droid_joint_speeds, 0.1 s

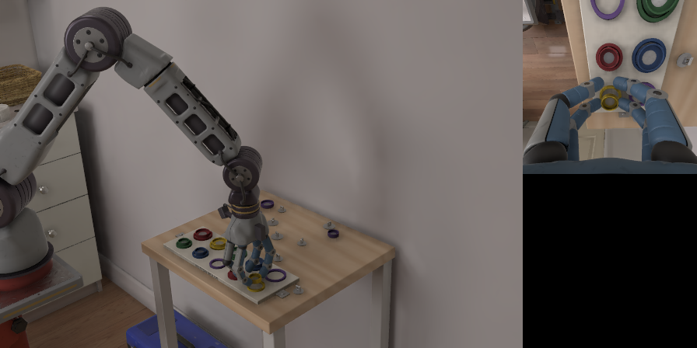R joints 47 35 108 1 37 -48, 664 -394 840, 1 0 -100, 100 0 1, 12, tips 18 -15 145, 18 12 145, -18 20 146, -18 -20 146. Torso joints 357. Base. Camera -123 -1353 1634, 60 69 -41, 74 -67 -5

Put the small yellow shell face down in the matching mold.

[0.00, 0.05, 0.00, 0.00, -0.05, 0.00, 0.91, 0.000, 0.000, 0.000, 0.000, 0.000, 0.000, 0.000, 0.000, 0.000, 0.000, 0.000, 0.000, 0.000, 0.000, 0.000, 0.00]
